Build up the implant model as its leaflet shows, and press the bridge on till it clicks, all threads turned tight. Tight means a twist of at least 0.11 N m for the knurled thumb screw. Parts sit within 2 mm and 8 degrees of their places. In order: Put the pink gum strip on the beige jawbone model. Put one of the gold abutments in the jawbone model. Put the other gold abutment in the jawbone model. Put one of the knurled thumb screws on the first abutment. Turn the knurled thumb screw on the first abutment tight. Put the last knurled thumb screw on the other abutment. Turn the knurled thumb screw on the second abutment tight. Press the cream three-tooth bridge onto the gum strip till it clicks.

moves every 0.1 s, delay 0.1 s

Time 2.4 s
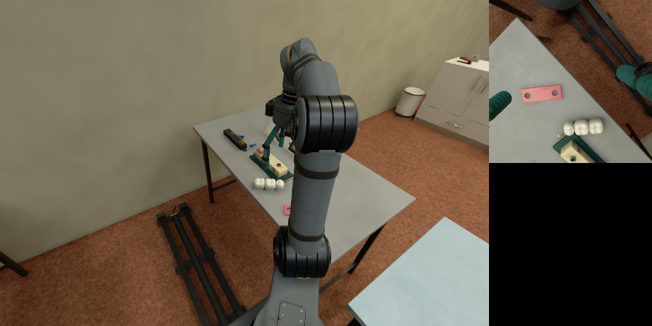C540 R532611386500600501415501447128e531546328

hold
B501500498
B505500494
B511500488
B517500481
B522500475
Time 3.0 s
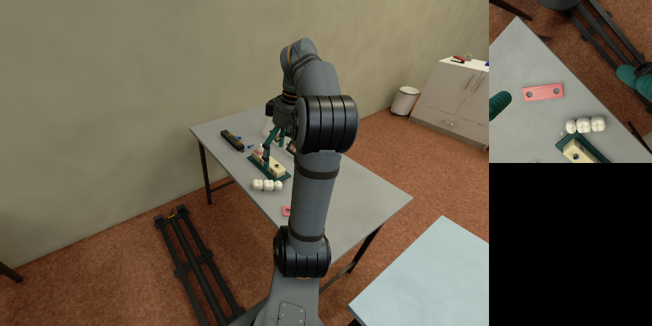C540 R532610387500600501415501447128e531546328

B527501469
B532502464
B537503459
B542505454
B547506448
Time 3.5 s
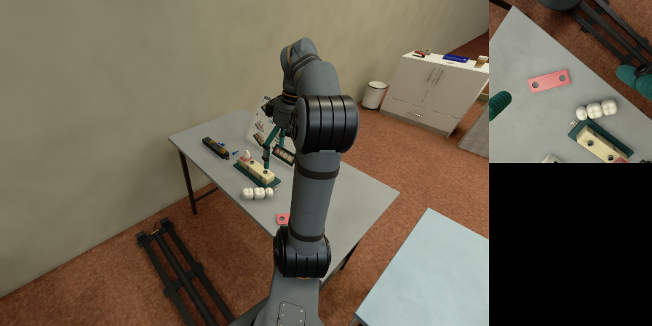C540 R532611386500600501415500447128e531546328

B551509444
B554513441
B559516436
B561519433
B562523431
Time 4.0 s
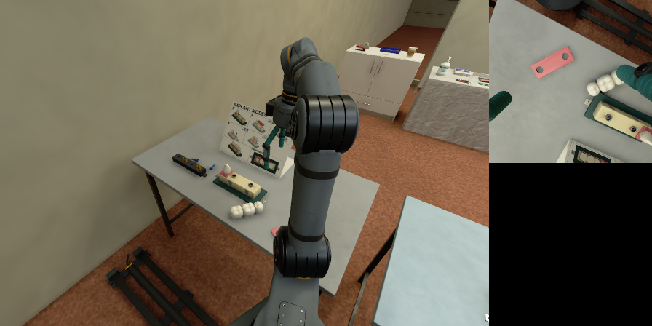C540 R532610386500600501415500447128e532546326

B562528429
B562532427
B561535426
B559538425
B556542425
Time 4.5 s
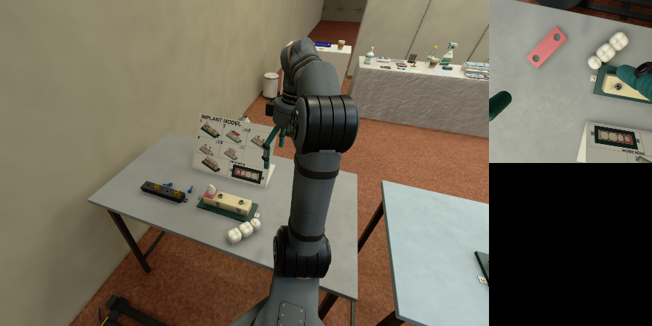C540 R532611386500600501415500447128e531546328

B552545425
B548545427
B544546427
B539546428
B533545432
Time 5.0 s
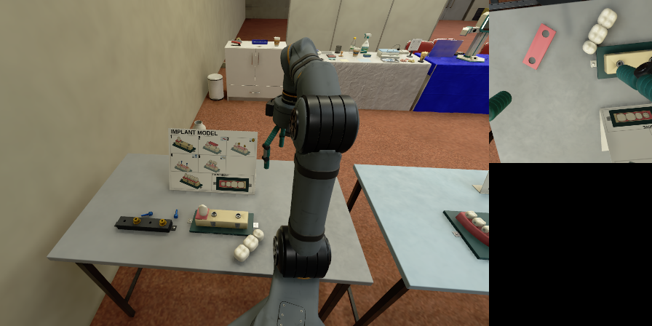C540 R532611386500600501415500447128e533546327

B529544434
B525541438
B520539441
B516536446
B513532449
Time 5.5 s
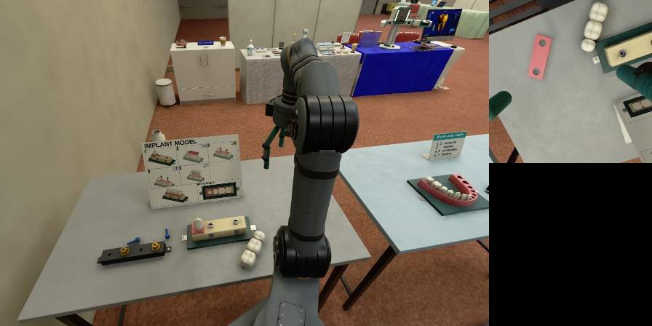C540 R532611386500600501415500447128e532546328

B511528455
B508525460
B505521466
B505517471
B503513476
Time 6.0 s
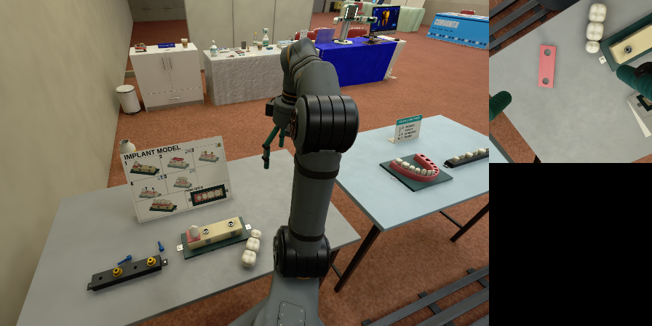C540 R532610386500600501415501447128e531546329

B501510483
B502506489
hold
hold
hold
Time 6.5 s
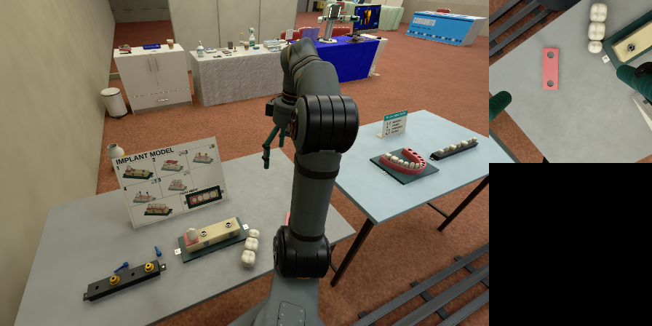C540 R532611386500600501415501447128e531546328

hold
hold
hold
hold
hold
R504514500500504500462
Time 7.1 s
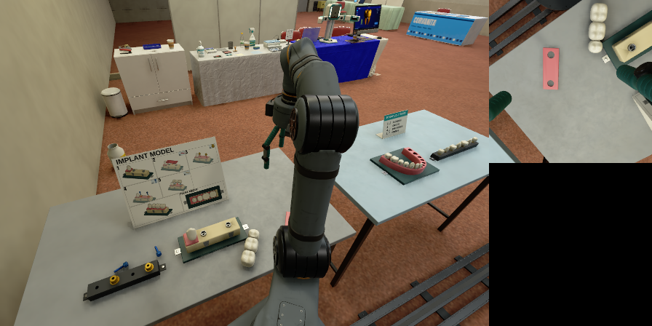C540 R532611386500600501415501447128e531546328

R507530500500509500500
R510540500500512500500
R512545500500513500500
R512547500500514500500
R512546500501514500500
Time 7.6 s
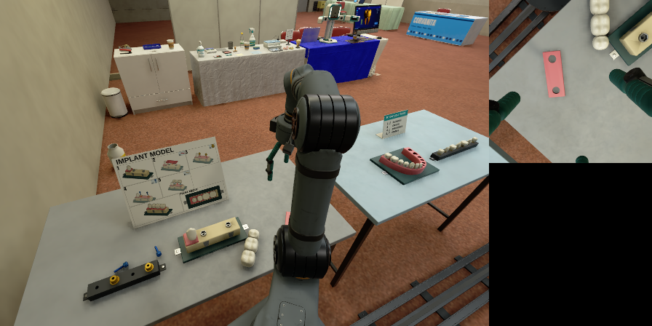C540 R536627387500600500408500461109e532546329

R513547500501514500500
R513548500501514500500
R512547500501514500500
R512548500501514500500
R513547500501514500500
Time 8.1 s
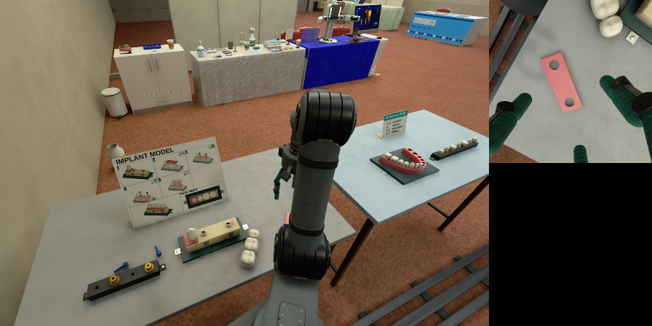C540 R543654387500600500401500487090e535549338

R513547500501514500500
R512547500500514499500
R512546500500514499500
R510540501501512500500
R509531500501509500500
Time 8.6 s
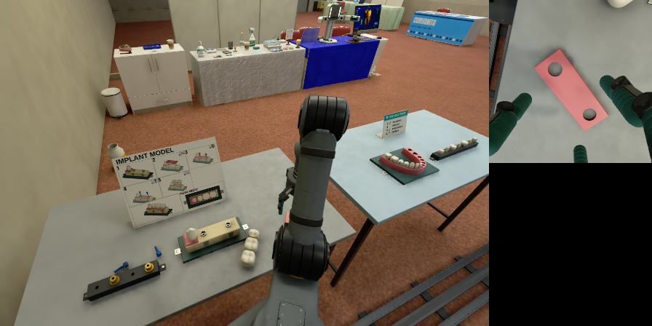C540 R550680387500600499401500514090e541558355

R506516500
R501504500501501499500
hold
R500500500
R501503501
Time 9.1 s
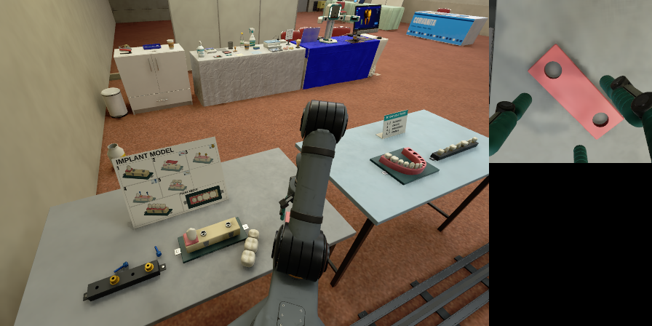C540 R552689387500600500403500522090e544563360

R501513502
R501523503
R501526502500501500500
R501521501
R500511500
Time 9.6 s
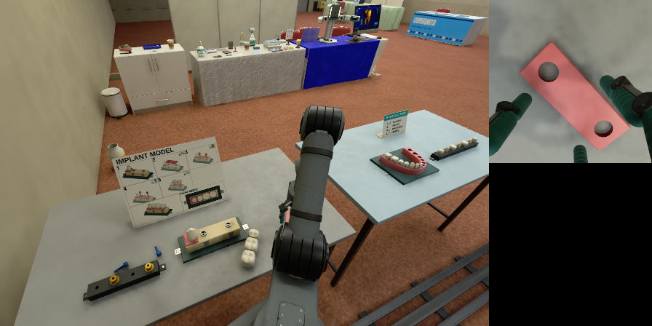C540 R552697388500600499403500523090e545569366

hold
hold
R500500500500500500480
hold
hold
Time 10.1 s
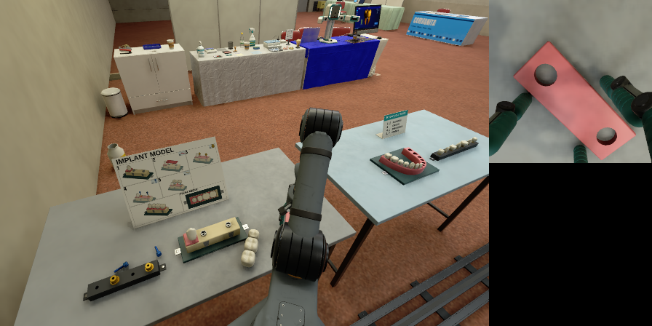C540 R552700388500600500403500523089e546571368

hold
hold
hold
R500500500
hold
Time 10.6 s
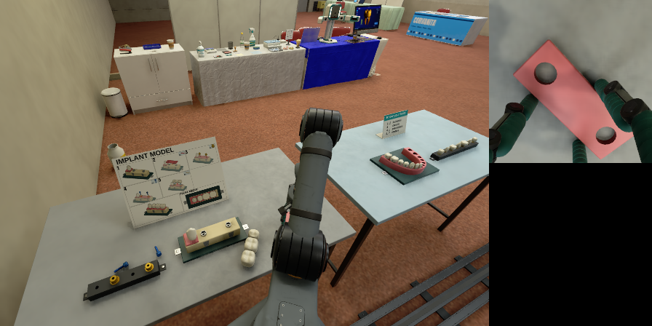C540 R552700388500600500403500523076e546571368

hold
R497484500
R491468500500503500500
R477464500500508500500
R463469500500513500500
R453479500499516500500
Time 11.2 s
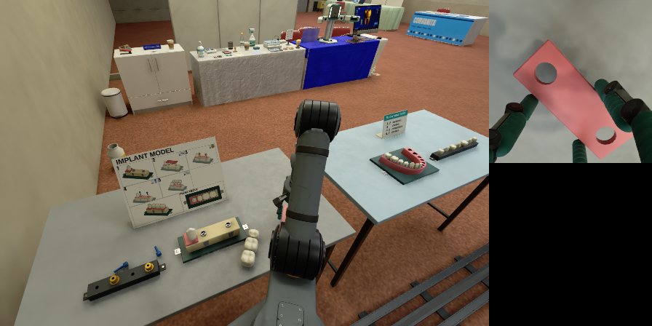C540 R545687388500600501405500531076e540563361

R448487500499517500500
R446492500500518500500
R446495500500519500500
R446498500500519501500
R446499501500518501500
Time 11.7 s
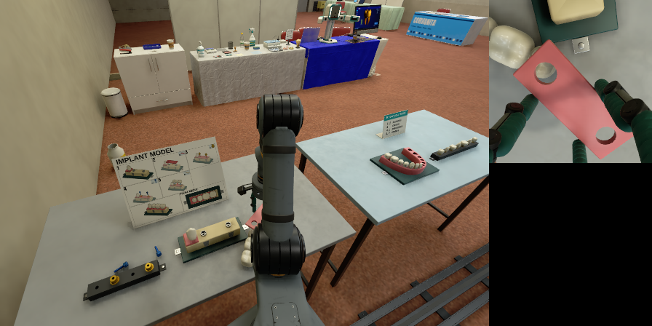C540 R516682388501600500421501562076e518558357

R446499501500518500500
R447498501500519500500
R447498500500519500500
R448499500500518501500
R455499500501515501500
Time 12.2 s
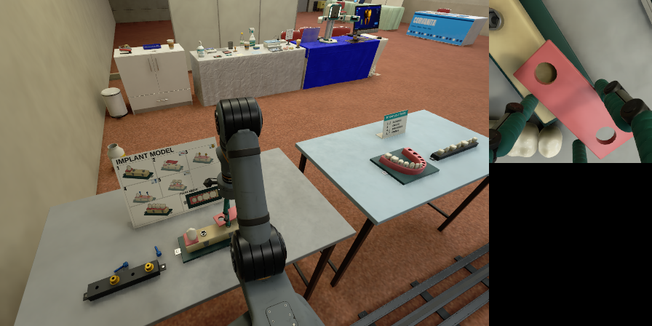C540 R484681388501600499451501587076e493560355

R464499500501512501500
R480499500500507501500
hold
hold
hold
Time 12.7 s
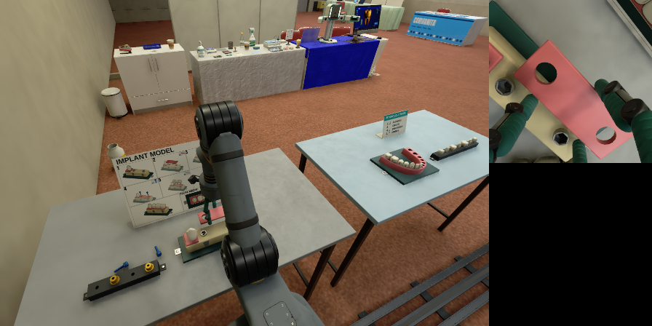C540 R474681388500600500462500592076e486561354

R500499484
R500499468499499500500
R501504464
R501511471498500500500
R501514485
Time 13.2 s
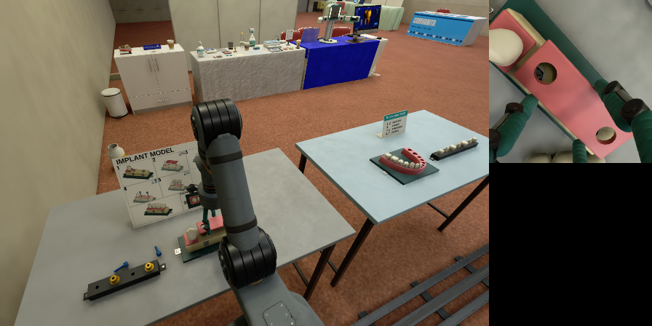C540 R474682376499600499461500592076e486558350

R500512496
R500508499
hold
R500508499
hold
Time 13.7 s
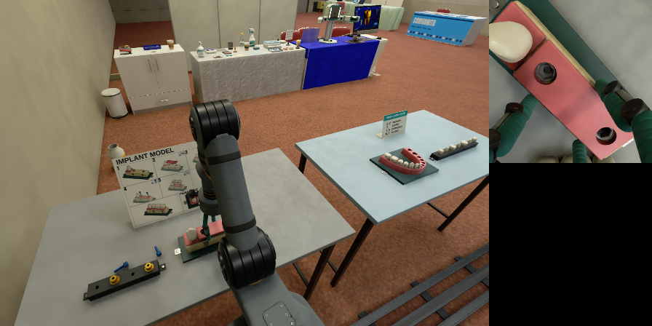C540 R474684374499600499461500592076e484558350

R500507499
R500504499
R500501499
hold
hold
hold
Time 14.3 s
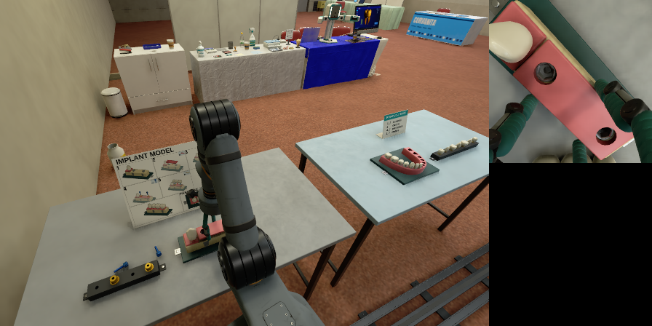C540 R474684374499600498461501592076e485558350

R500501500
R500501500
R500501500
R500502500
R500503500
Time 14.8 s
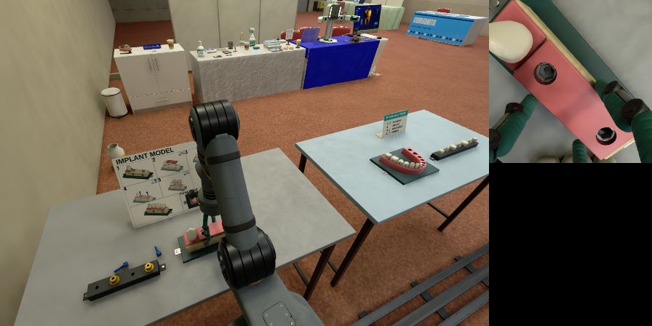C540 R474685373499600498461502592076e484559350

R500503500
R500502500
R500502500
hold
R500503500
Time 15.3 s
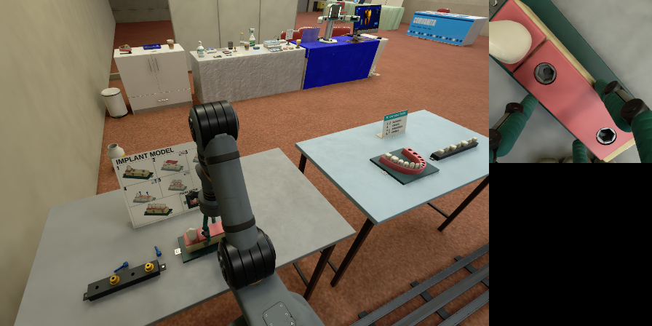C540 R474686374499600498461501592076e484559351

hold
hold
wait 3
R499502500
R499502501
R500503502
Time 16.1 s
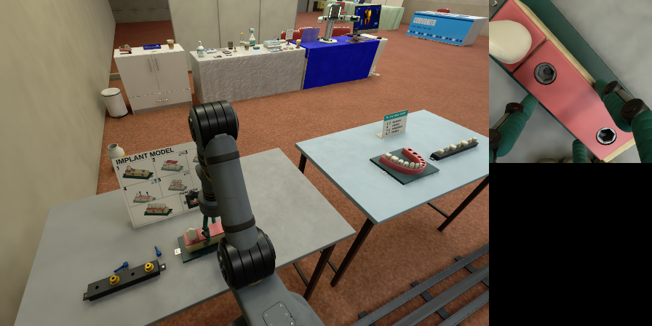C540 R474686373499600499461501592076e484559351

R501503501
hold
hold
R501502501
R502503500
R501503499
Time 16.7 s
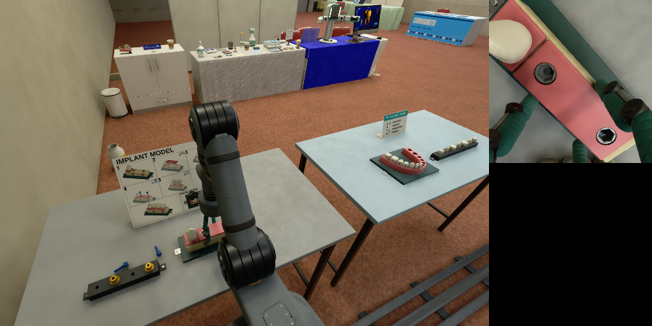C540 R474686374499600499461501592076e484559351

hold
R500502498
hold
R499503498
hold
R498503499
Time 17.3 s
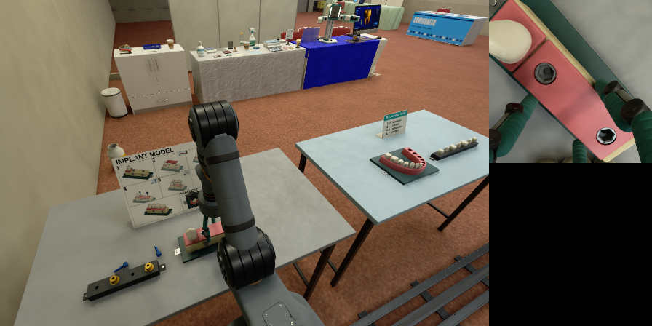C540 R474686373499600499461500592076e484559351

hold
R497503499
R497503500
R498503501
R499503502
hold
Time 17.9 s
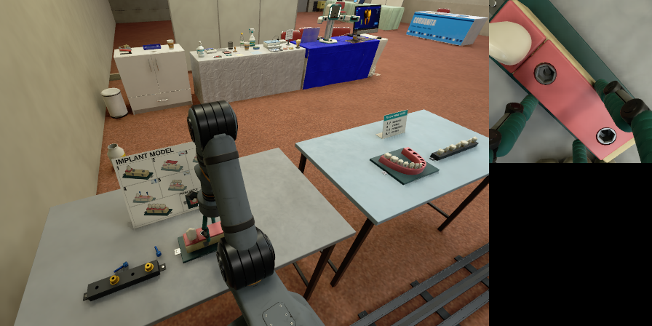C540 R473686374499600499462501592076e483559351

R499503503
R500503503
R501503504
R502503503
R503502503
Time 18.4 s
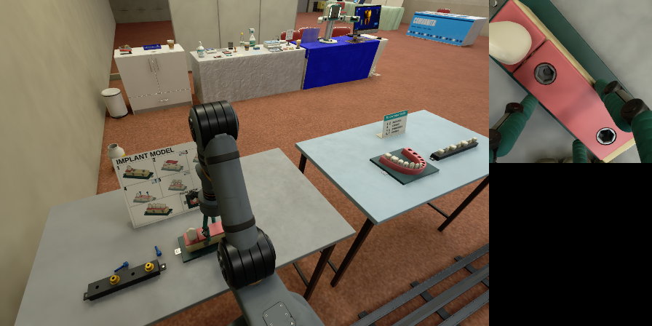C540 R474686374499600498461501592076e484560352

R503503502
R504503501
R505502501
R505503500
R504503500
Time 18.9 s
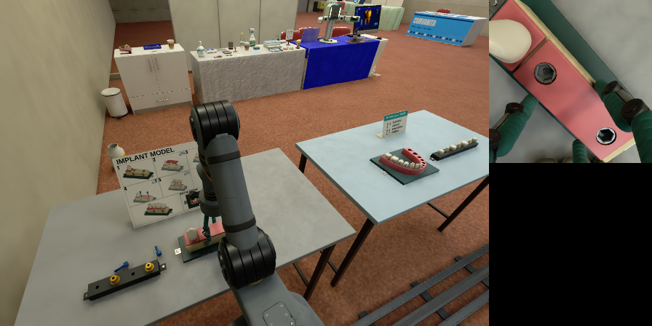C540 R474686374499600498461501592076e485559351

R503502499499500499500
R501502499
R500503499
R499503499
hold
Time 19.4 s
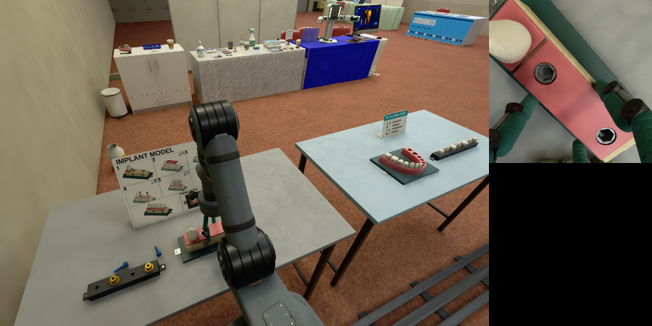C540 R474686374499600499461501592076e484559351

R498503499
R499503499498501500500
hold
R498503498
hold
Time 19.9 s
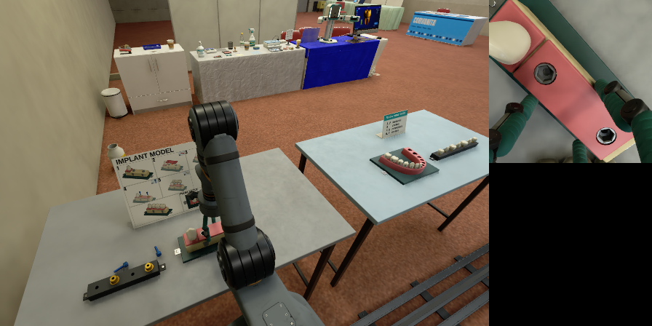C540 R474686374499600499462501592076e483559351

hold
R497502497
R496503497
hold
R495503497
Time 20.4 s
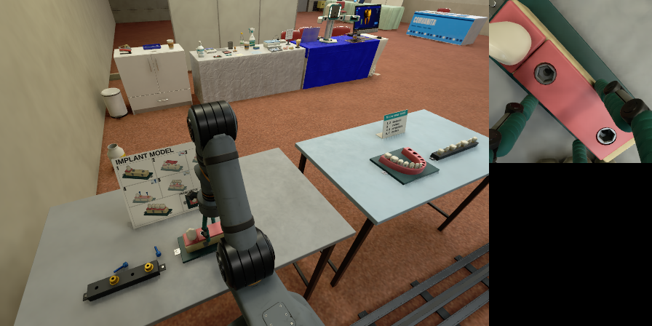C540 R473686373500600499462501592076e483559351

R494503498499500500500
R496503499500500499500
R498503500501500498500
R499502500
R500501501501500498500
